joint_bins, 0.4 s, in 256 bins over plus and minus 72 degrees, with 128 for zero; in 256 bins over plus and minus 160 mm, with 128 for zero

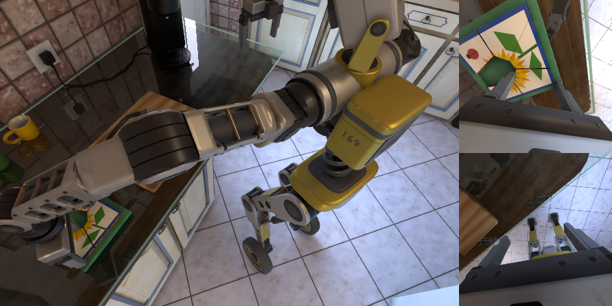R joints 116 10 -83 95 -63 98 -92, 340 31 1128, 0 0 -100, 0 -100 0, 110. L joints 15 119 -72 70 -36 59 22, 143 715 936, 0 0 -100, -99 16 0, 79. Torso joints 399. Base. Camera -190 540 1551, 45 -36 -82, -59 -81 3

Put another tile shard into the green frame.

128 128 128 128 128 128 128 255 128 129 128 130 127 126 129 218 128 128 128 128
